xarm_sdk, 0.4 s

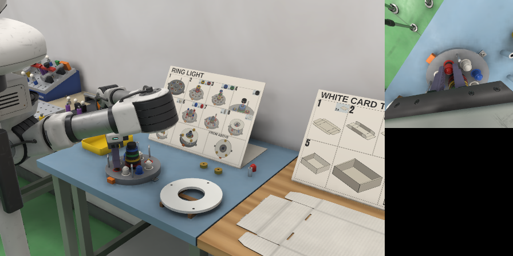R 561 26 51, 0 0 -100, 58 82 0, 20. Base. Camera -219 -927 668, 72 58 -38, 62 -78 -2
arm.set_servo_cartesian([561.5, 25.6, 51.3, -179.9, 0.2, 144.7])
arm.set_gripper_position(152)
base.move(0.0, 0.0, 0.0)

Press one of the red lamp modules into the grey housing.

arm.set_servo_cartesian([561.4, 26.0, 37.4, -179.9, 0.2, 144.7])
arm.set_gripper_position(0)
